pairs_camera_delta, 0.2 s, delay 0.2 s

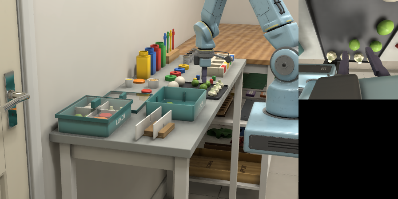R 215 -80 1947, -1 96 27, 5 -27 96, 39. Base. Camera 516, 0 -96 -28

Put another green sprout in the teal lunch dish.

position x=-1 y=+27 z=+8
